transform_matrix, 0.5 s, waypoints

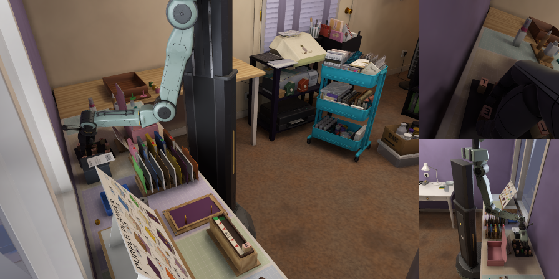R 245 -541 45, 18 -21 -96, -77 -64 0, 18, tips 20 31 148, 20 82 150, 8 52 89, -13 49 79. Base. Camera 1169 617 888, -77 -37 -52, -42 91 -4
matrix: 0.613 -0.769 0.181 0.245 -0.739 -0.639 -0.212 -0.541 0.279 -0.004 -0.960 0.045; gripper: 0.018; thumb: 0.020 0.031 0.148; index: 0.020 0.082 0.150; middle: 0.008 0.052 0.089; ring: -0.013 0.049 0.079
base: 0.000 0.000 0.000

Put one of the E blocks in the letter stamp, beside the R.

matrix: 0.613 -0.769 0.181 0.245 -0.739 -0.639 -0.212 -0.541 0.279 -0.004 -0.960 0.043; gripper: 0.010; thumb: 0.020 0.037 0.148; index: 0.021 0.074 0.150
